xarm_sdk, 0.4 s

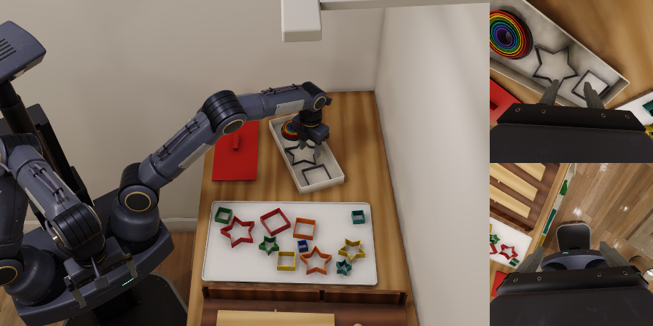R 377 7 311, 0 0 -100, 0 -100 0, 110. L 129 739 68, 0 0 -100, 97 23 0, 49. Base. Camera 1091 2 1358, -60 31 -74, 53 84 -8
right.set_servo_cartesian([376.8, 6.8, 310.6, 179.8, 0.0, 0.0])
right.set_gripper_position(850)
left.set_servo_cartesian([129.2, 739.3, 68.5, -179.9, -0.1, 103.3])
left.set_gripper_position(380)
base.move(0.0, 0.0, 0.0)

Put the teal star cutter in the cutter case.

right.set_servo_cartesian([376.8, 6.8, 310.6, 179.9, 0.0, 0.0])
left.set_servo_cartesian([229.5, 695.6, 68.0, -179.8, -0.3, 95.4])
base.move(0.0, 0.1, 0.0)
